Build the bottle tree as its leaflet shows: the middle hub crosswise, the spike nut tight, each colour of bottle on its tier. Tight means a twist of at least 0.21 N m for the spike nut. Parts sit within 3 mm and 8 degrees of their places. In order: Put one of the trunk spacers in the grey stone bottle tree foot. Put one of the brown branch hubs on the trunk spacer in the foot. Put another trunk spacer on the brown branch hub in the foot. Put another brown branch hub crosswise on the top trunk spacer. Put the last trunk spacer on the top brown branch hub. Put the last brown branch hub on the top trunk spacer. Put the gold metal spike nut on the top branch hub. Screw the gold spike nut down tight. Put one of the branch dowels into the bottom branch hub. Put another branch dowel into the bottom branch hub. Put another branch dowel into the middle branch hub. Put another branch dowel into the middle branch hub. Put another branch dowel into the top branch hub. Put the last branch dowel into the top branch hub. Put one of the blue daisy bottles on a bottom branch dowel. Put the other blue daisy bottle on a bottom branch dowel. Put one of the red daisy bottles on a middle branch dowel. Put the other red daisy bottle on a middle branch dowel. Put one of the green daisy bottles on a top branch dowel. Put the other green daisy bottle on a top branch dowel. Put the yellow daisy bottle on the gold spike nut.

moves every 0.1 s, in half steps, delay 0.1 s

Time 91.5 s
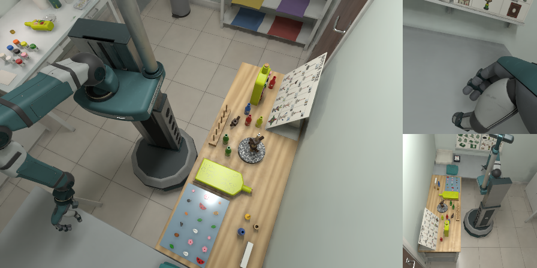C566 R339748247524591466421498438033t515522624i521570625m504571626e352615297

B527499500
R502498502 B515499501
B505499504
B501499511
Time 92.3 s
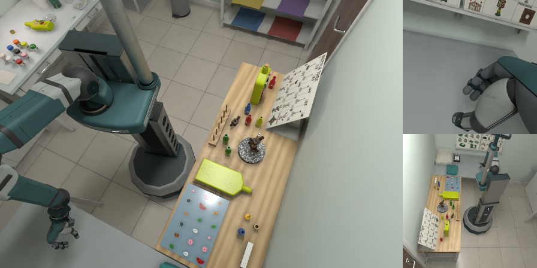C566 R343748232526591467424498435033t515522624i521570625m504571626e353615283

B505499554
B506500561
B506500567
R502500500500498500500 B506500572
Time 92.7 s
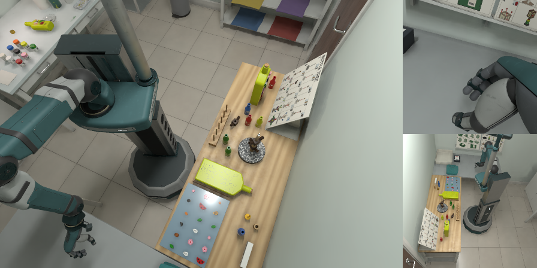C566 R365748225531591472435498424033t515522624i521570625m504571626e368615277

B507500576
R502500500500500500500 B508500580
R500500498 B508500582
B508500584
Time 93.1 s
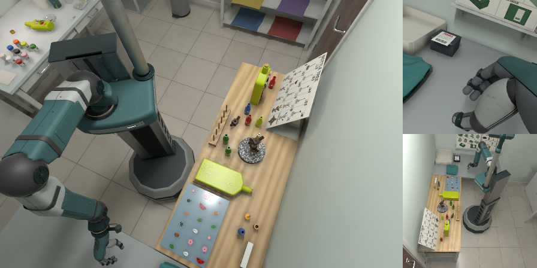C566 R398748222536591479454498411033t515522624i521570625m504571626e389615273

B508500583
B508500583
B507500580
B507500577
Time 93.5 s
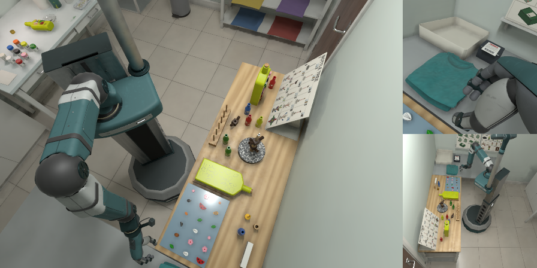C566 R434748226540591489477498403033t515522624i521570625m504571626e413615274

B507500572
B507500567
B506500561
R498500500 B505500553
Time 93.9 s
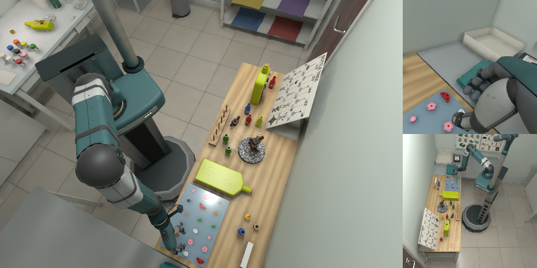C566 R464748237541591498498498400033t515522624i521570625m504571626e433615279

B504499544
B504499535
B503499526
B502499517
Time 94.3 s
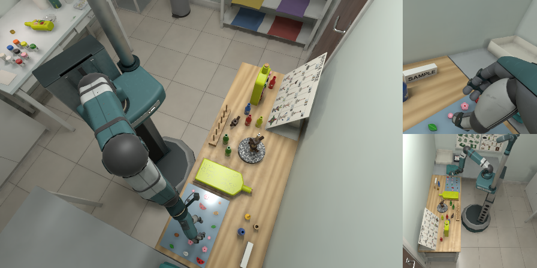C566 R482748247541591503512498401033t515522624i521570625m504571626e445615285

R498500500
hold
hold
hold
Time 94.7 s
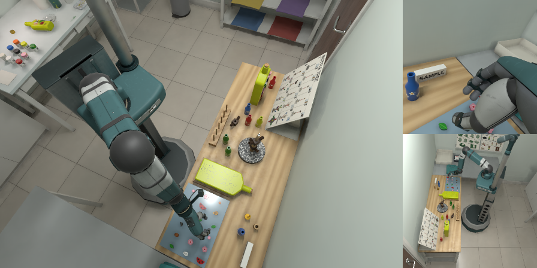C566 R485748250541591504515498401033t515522624i521570625m504571626e448615286

hold
R525502497496490504500 B500500500
R553504494489480507500
R582508491485470508500
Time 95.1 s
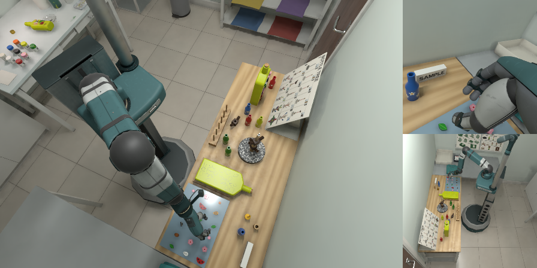C566 R487748250540591504518497402033t515522624i521570625m504571626e449615287

R600510490483466510500
R610518489483468510500
R614526489487472507500
R612538489498482504500
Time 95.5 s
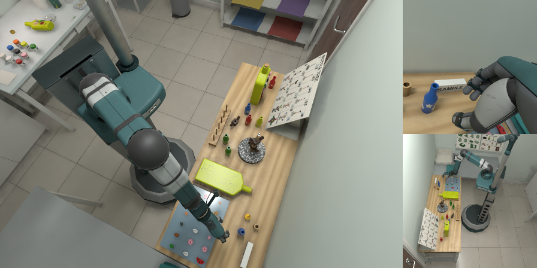C566 R507751247533595502540488409033t515522624i521570625m504571626e456622290

R606546488506492501500
R588552490514504498500
R567552492519512494500
R545544493519514494500
